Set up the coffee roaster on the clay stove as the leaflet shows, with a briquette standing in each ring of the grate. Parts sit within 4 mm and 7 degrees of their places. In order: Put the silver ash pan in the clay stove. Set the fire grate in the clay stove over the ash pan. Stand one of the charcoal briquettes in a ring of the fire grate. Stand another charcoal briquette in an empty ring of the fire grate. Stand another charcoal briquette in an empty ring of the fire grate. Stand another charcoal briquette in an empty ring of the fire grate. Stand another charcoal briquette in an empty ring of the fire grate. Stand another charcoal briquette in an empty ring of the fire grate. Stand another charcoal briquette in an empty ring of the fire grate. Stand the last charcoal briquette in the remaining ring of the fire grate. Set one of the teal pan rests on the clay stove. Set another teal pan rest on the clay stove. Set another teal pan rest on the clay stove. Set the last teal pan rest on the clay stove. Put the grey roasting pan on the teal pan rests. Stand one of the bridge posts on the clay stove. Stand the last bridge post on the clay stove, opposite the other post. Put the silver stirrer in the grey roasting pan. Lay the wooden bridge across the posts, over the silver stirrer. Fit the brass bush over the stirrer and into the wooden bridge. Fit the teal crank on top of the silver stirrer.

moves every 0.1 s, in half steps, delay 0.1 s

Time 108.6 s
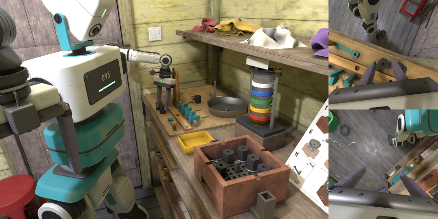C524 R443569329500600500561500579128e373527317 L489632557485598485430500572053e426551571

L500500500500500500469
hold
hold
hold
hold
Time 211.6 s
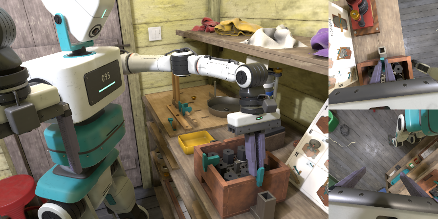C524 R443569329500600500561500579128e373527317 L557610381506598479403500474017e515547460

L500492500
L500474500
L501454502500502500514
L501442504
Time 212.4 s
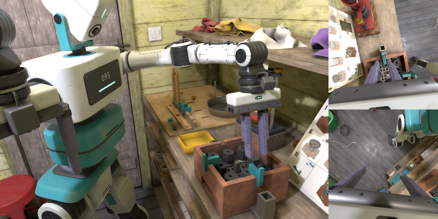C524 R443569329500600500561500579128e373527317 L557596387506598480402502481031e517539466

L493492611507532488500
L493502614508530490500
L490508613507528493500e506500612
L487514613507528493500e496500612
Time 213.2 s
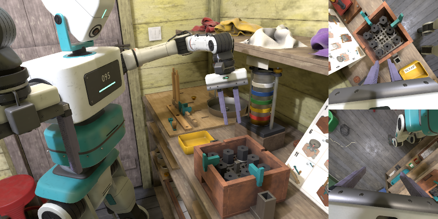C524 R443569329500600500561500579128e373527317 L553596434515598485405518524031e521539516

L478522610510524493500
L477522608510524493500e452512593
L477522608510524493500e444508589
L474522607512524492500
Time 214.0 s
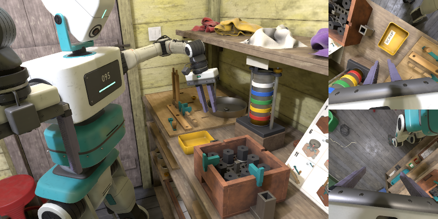C524 R443569329500600500561500579128e373527317 L542605482522597492423523559031e496546555

L470518608514524493500
L470518608514524493500
L468518606515524494500
L468518606515524494500
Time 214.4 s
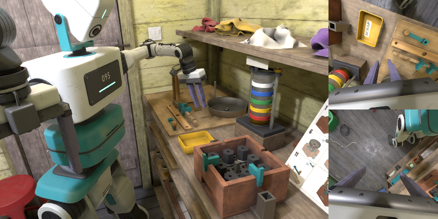C524 R443569329500600500561500579128e373527317 L535610508528596497438520576031e468551571

L468516606517524493500e385516520
L466514606517524493500e380518512
L466514606517526493500e382514501
L467514607520526494500e386510493
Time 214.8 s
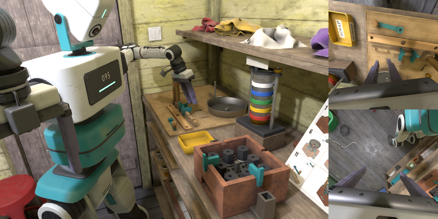C524 R443569329500600500561500579128e373527317 L529613528532595502452514586031e448554573

L468514599520522494500
L472512587517520496500
L479510568515516497500
L486508546511510498500
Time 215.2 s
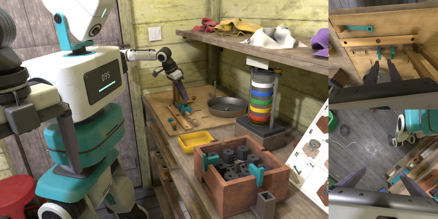C524 R443569329500600500561500579128e373527317 L521616552538592509470503595031e424555570

L491508526506506498500
L495506513
L497504507
hold
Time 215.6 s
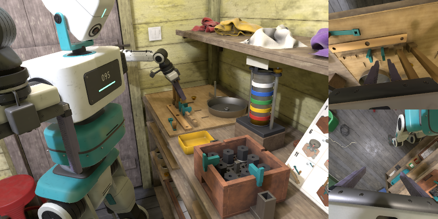C524 R443569329500600500561500579128e373527317 L519618557539591511474500596031e420555569

hold
hold
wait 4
L500516500e500506500
L501532502e500512500
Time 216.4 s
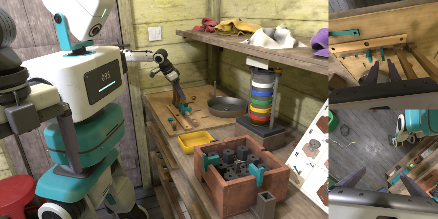C524 R443569329500600500561500579128e373527317 L519618557539591511473500596031e420555569

L503538501
L502538499
L500530500502500499500
L498520501
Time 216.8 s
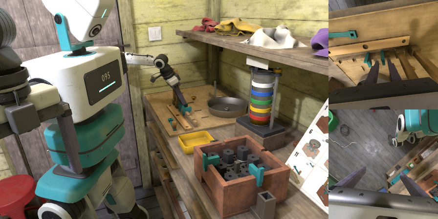C524 R443569329500600500561500579128e373527317 L519627557539591511473500596031e421556569

L498512501
L500506500
L500502500
hold
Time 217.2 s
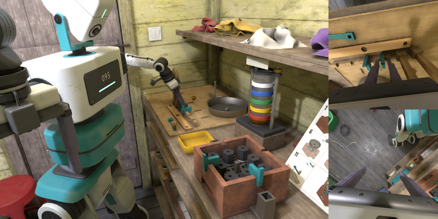C524 R443569329500600500561500579128e373527317 L519629557540591511474499596031e421556569

L500500500500500500469
hold
hold
hold
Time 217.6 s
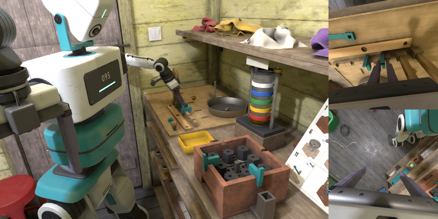C524 R443569329500600500561500579128e373527317 L519629557540591511474499596011e421556569

hold
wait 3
L500486500
L500472500
L500464500
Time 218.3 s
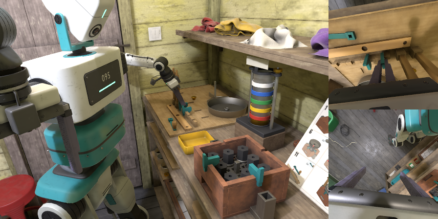C524 R443569329500600500561500579128e373527317 L520626557540591511474499596011e421555569

L499458498500502500500e496500498
L503450483500508500500e500504500
L509444467500516500500
L515438444500526500500
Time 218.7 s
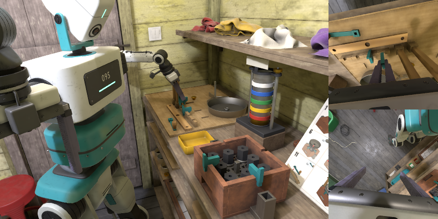C524 R443569329500600500561500579128e373527317 L520617555540591510478499597011e420556569

L519436424498534501500
L522440412500536500500e552500516
L525450405500536500500e569502516
L525460398498538501500e578494515
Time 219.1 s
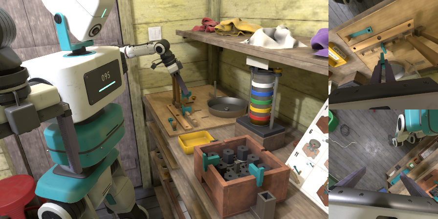C524 R443569329500600500561500579128e373527317 L525603535541591499505499600011e433554572

L524468394498538501500e589492510
L526476393500536500500e594492506
L525480391499536498500e600490497
L524486389497536499500
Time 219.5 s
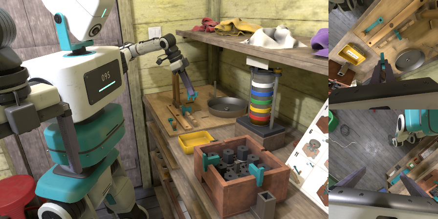C524 R443569329500600500561500579128e373527317 L530597512538592487533499594011e454552573

L522490390498536501500
L522494390498536501500
L522496390499534498500
L519498390499534498500
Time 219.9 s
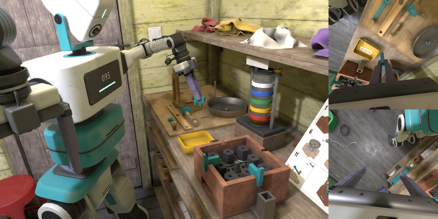C524 R443569329500600500561500579128e373527317 L535596488533592477557500582011e477549567

L519498390497534499500
L519500390497536499500
L518502391499536498500e583488436
L517504389499536498500
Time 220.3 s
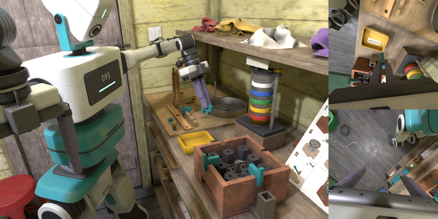C524 R443569329500600500561500579128e373527317 L539596464525592469577501564011e498547554

L517504389499534498500
L516508392499534498500
L516508395499534498500
L512508407497532499500
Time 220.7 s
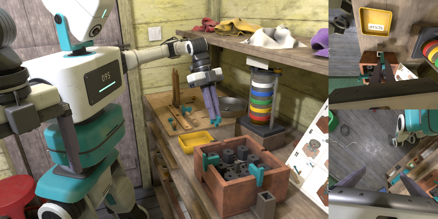C524 R443569329500600500561500579128e373527317 L543598440516592463591500542011e513547536

L510508423497526499500e534500436
L508508448499518498500
L506508467499512498500
L502506482
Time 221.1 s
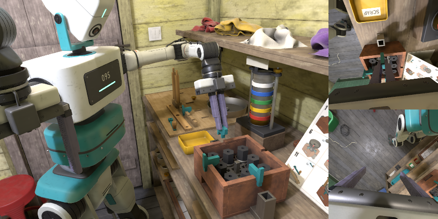C524 R443569329500600500561500579128e373527317 L544600427511591461596500527011e518548526

L502504492500502500500
hold
hold
hold
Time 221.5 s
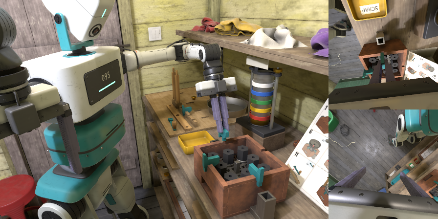C524 R443569329500600500561500579128e373527317 L544600426510591461597500526011e519548525

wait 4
L500502500
L500506500
L500508500
L500508500
L500508500
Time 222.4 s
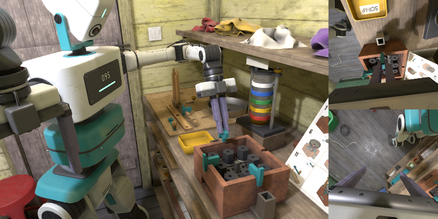C524 R443569329500600500561500579128e373527317 L544601426510591461597500526011e519549525

L500510500
L500510500
L500510500
L500510500
